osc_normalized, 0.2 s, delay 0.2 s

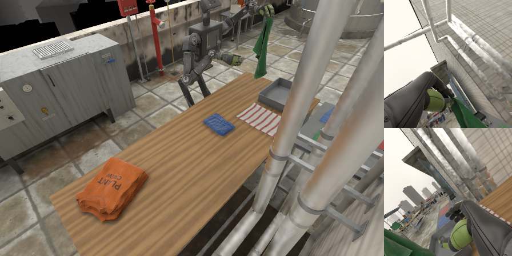R 477 -99 367, 58 80 -16, 81 -57 12, 49, tips 15 15 124, 21 79 126, 4 79 126, -13 79 122, -28 81 110. L 525 141 619, 83 -31 -45, -42 16 -89, 0, tips 14 -39 125, 22 -50 126, 4 -53 126, -12 -47 122, -28 -49 109. Base. Camera 1356 -1458 1113, -54 49 -68, 70 71 -4

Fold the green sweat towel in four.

[-0.007, 0.050, 0.013, 0.005, 0.002, -0.062, -0.03, 0.000, 0.000, 0.000, 0.000, 0.000, 0.000, 0.000, 0.000, 0.000, 0.000, 0.000, 0.000, 0.000, 0.000, 0.000, 0.028, -0.013, 0.005, 0.001, -0.001, 0.124, 1.00, 0.000, 0.000, 0.000, 0.000, 0.000, 0.000, 0.000, 0.000, 0.000, 0.000, 0.000, 0.000, 0.000, 0.000, 0.000, 0.000, 0.000, 0.000]
